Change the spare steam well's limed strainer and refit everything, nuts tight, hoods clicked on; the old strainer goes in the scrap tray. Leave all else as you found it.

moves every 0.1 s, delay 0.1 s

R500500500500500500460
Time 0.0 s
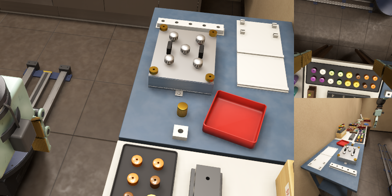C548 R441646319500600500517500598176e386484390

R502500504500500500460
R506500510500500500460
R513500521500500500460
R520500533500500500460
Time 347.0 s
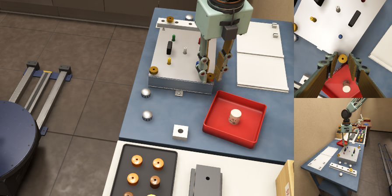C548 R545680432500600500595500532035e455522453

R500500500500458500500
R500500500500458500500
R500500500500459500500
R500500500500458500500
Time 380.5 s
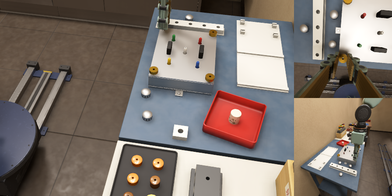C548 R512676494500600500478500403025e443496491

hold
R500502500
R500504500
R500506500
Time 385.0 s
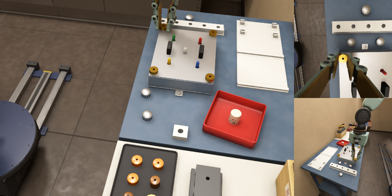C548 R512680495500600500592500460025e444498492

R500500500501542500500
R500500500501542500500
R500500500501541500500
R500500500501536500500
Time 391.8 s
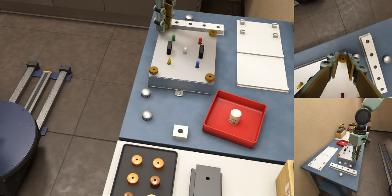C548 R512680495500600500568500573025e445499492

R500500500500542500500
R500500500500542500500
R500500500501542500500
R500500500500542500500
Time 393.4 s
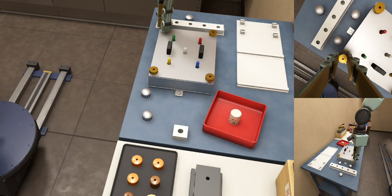C548 R512680495500600500528500404025e445499492

R500500500500500500510
hold
hold
hold
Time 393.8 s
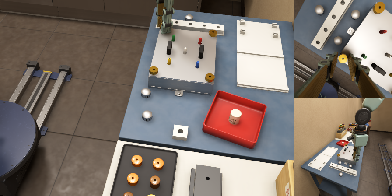C548 R512680495500600500528500404035e445499492

R500500500500495500500
R500500500500480500500
R500500500500465500500
R500500500500458500500
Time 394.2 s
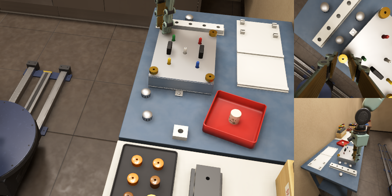C548 R512680495500600500546500411035e445499492

R500500500500458500500
R500500500500458500500
R500500500500458500500
R500500500500458500500
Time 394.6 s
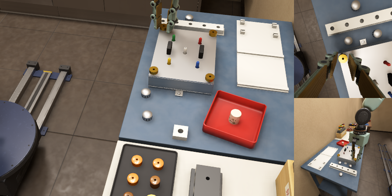C548 R512680495500600500589500454035e445499492

R500500500500459500500
R500500500500459500500
R500500500500458500500
R500500500500458500500
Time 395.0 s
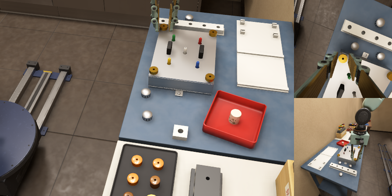C548 R512680495500600500599500513035e445499492

R500500500500458500500
R500500500500458500500
R500500500500458500500
R500500500500458500500
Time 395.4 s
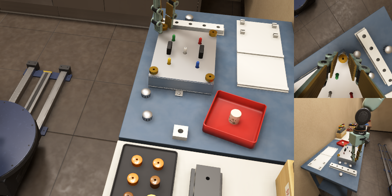C548 R512680495500600500573500568035e445499492

R500500500500459500500
R500500500499459500500
R500500500499458500500
R500500500500458500500
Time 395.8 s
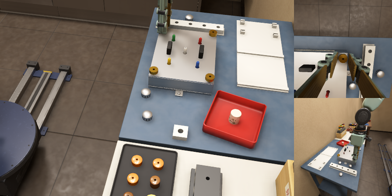C548 R512680495500600500513500599035e445499492

R500500500500459500500
R500500500500459500500
R500500500500458500500
R500500500500458500500
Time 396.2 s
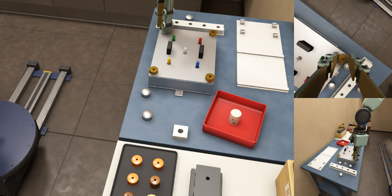C548 R512680495500600500462500592035e445499492

R500500500500458500500
R500500500500458500500
R500500500500458500500
R500500500500458500500
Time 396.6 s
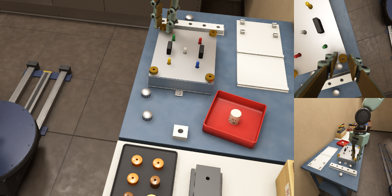C548 R512680495500600500415500553035e445499492

R500500500500458500500
R500500500500459500500
R500500500500459500500
R500500500500466500479
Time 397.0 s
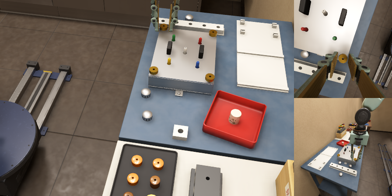C548 R512680495500600500400500495035e445499492

R500500500500481500500
hold
hold
hold
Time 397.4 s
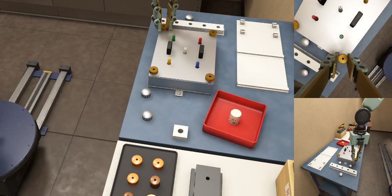C548 R512680495500600500404500471025e445499492

hold
R500500500500508499500
R500500500500524499500
R500500500500537500500
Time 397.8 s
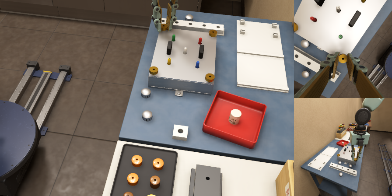C548 R512680495500600500402500479025e445499492

R500500500500542500500
R500500500500542500500
R500500500500542500500
R500500500500541500500
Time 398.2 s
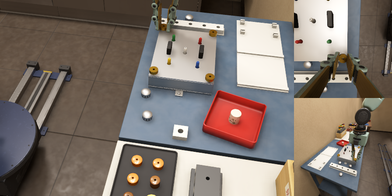C548 R512680495500600500411500545025e445499492

R500500500500541500500
R500500500500542500500
R500500500500542500500
R500500500500542500500
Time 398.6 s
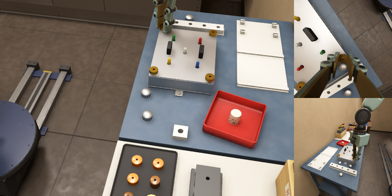C548 R512680495500600500446500584025e445499492

R500500500500542500500
R500500500500542500500
R500500500500542500500
R500500500500542500500
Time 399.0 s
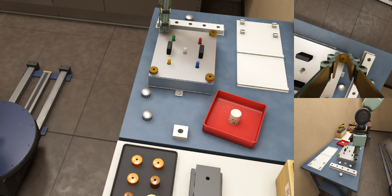C548 R512680495500600500505500600025e445499492

R500500500500542500500
R500500500500541500500
R500500500500541500500
R500500500500542500500
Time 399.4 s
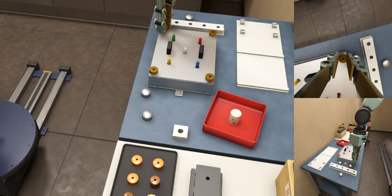C548 R512680495500600500561500579025e445499492

R500500500500542500500
R500500500500542500500
R500500500500542500500
R500500500500542500500
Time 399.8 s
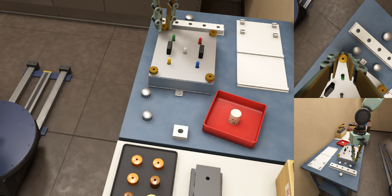C548 R512680495500600500596500529025e445499492

R500500500500542500500
R500500500500542500500
R500500500500542500500
R500500500500542500500
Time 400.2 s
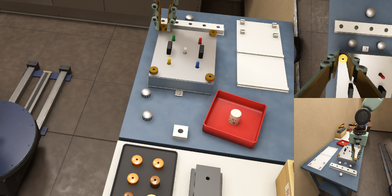C548 R512680495500600500595500469025e445499492

R500500500500542500500
R500500500500542500500
R500500500500541500500
R500500500500541500500
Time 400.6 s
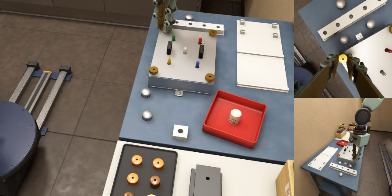C548 R512680495500600500560500420025e445499492

R500500500500531500500
R500500500500515500500
hold
hold
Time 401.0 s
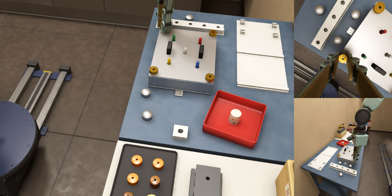C548 R512680495500600500528500404025e445499492

R500500500500500500510
hold
hold
hold
R500500500500496500500
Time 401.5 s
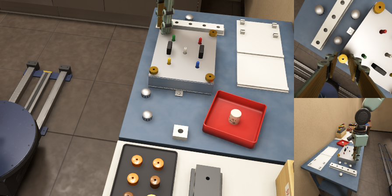C548 R512680495500600500528500404035e445499492

R500500500500481500500
R500500500500467500500
R500500500500460500500
R500500500500458500500
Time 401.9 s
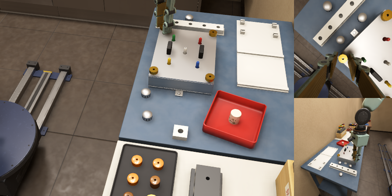C548 R512680495500600500551500414035e445499492

R500500500500458500500
R500500500500459500500
R500500500500459500500
R500500500500459500500
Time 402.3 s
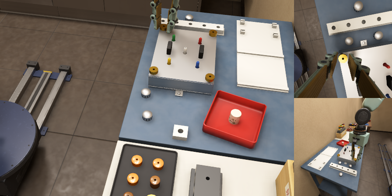C548 R512680495500600500591500458035e445499492

R500500500500459500500
R500500500500459500500
R500500500500459500500
R500500500500459500500
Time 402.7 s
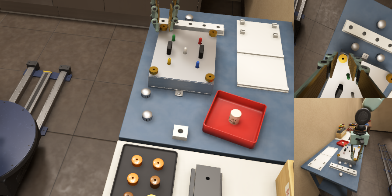C548 R512680495500600500597500525035e445499492

R500500500500459500500
R500500500500459500500
R500500500500458500500
R500500500500458500500
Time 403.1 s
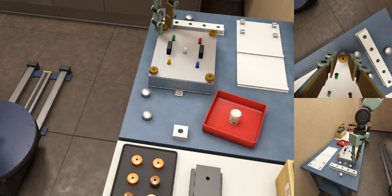C548 R512680495500600500571500570035e445499492

R500500500500459500500
R500500500500459500500
R500500500500459500500
R500500500500458500500
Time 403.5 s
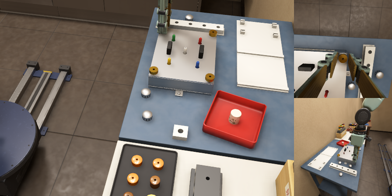C548 R512680495500600500519500598035e445499492

R500500500500459500500
R500500500500459500500
R500501500500459499500
R500500500500458499500
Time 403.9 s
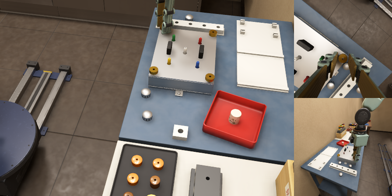C548 R512680495500600500460500592035e445499492

R499500500499459500500
R500500500499459500500
R500500500500459500500
R500500500500459500500
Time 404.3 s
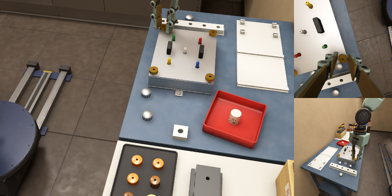C548 R512680495500600500415500552035e445499492

R500500500500459500500
R500500500500459500500
R500500499500459500500
R500500500500459500500
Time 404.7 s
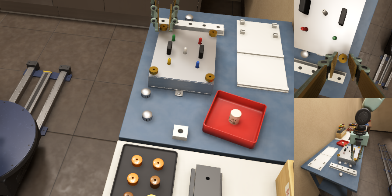C548 R512680495500600500400500495035e445499492

R500500501500459500500
R500500500500459500500
R500500500500459500500
R500500500500459500479
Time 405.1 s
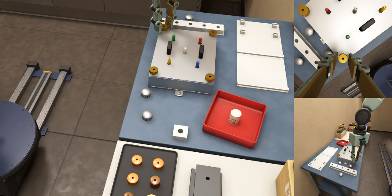C548 R512680495500600500421500439035e445499492

R500500500500471500500
R500500500500487500500
hold
hold
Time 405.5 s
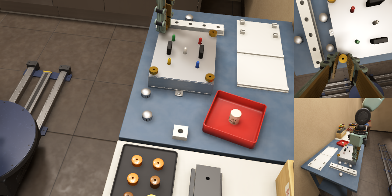C548 R512680495500600500453500412025e445499492

hold
hold
hold
R500500500500517500500
R500500500500534500500
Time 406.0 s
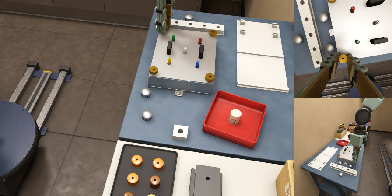C548 R512680495500600500451500413025e445499492

R500500500500541500500
R500500500500541500500
R500500500500541500500
R500500500500541500500
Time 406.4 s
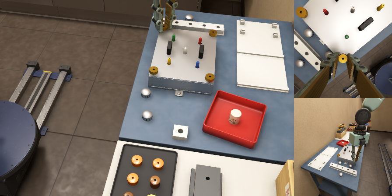C548 R512680495500600500410500455025e445499492

R500500500500541500500
R500500500500542500500
R500500500500541500500
R500500500500541500500
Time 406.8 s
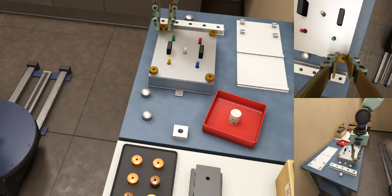C548 R512680495500600500402500522025e445499492

R500500500500541500500
R500500500500542500500
R500500500500542500500
R500500500500541500500
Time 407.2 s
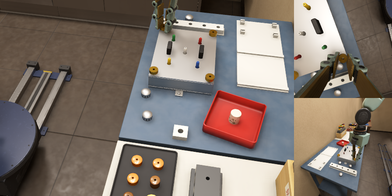C548 R512680495500600500427500568025e445499492

R500500500500541500500
R500500500500541500500
R500500500500542500500
R499500500500541500500
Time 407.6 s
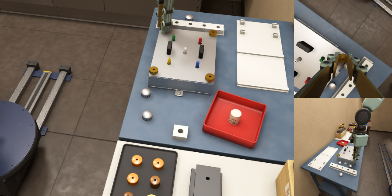C548 R513680495500600500486500599025e445499492

R499500500501541500500
R499500500501541500500
R499500500500541500500
R499500500500541500500
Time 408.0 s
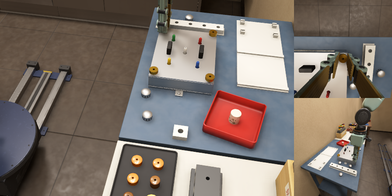C548 R513680495500600500537500593025e445499492

R499500500501542500500
R500500500500542500500
R500500500500541500500
R500500500501541499500
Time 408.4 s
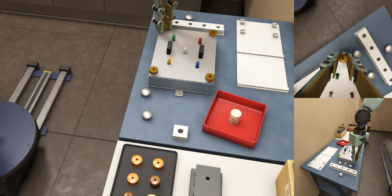C548 R512680495500600500584500555025e445499492

R500500500500541499500
R500500500500541500500
R500500500501541500500
R500500500501542499500
